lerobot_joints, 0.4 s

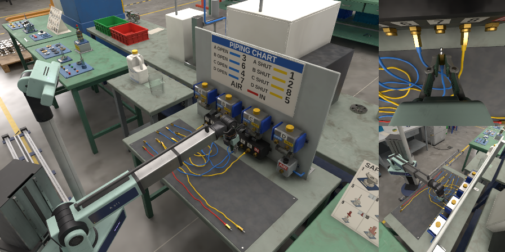R joints -52 99 191 192 1 -84 -6, 594 709 69, 14 23 -96, 85 -53 0, 14. Torso joints 519. Base. Camera 750 -449 1125, -27 75 -61, 95 31 -4
{"j1.pos": -52.1, "j2.pos": 99.1, "j3.pos": 191.1, "j4.pos": 192.2, "j5.pos": 1.5, "j6.pos": -83.6, "j7.pos": -5.7, "grip.pos": 15, "t1.pos": 519.2, "forward.pos": 0.0, "left.pos": 0.0, "turn_left.pos": 0.0}

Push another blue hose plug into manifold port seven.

{"j1.pos": -52.2, "j2.pos": 98.6, "j3.pos": 195.2, "j4.pos": 196.4, "j5.pos": 1.6, "j6.pos": -82.8, "j7.pos": -6.1, "grip.pos": 0, "t1.pos": 519.2, "forward.pos": -0.1, "left.pos": 0.1, "turn_left.pos": 0.0}
